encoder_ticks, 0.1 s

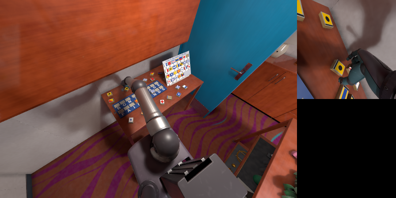R joints 6 90 5 32 18 18 -61, 833 -45 50, 18 -29 -94, 85 52 0, 44, tips 15 6 124, 15 87 125, 7 44 74, -10 41 66, -22 39 59. Torso joints 763. Base. Camera 8 118 900, 52 -29 -81, -48 -88 0
2121,3074,2102,2414,2251,2253,1350,44,15,6,124,15,87,125,7,44,74,-10,41,66,-22,39,59,763,0,0,2048

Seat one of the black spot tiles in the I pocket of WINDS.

2121,3079,2103,2413,2251,2250,1349,35,15,17,124,15,75,125,7,44,73,-10,41,66,-21,39,59,763,0,0,2048
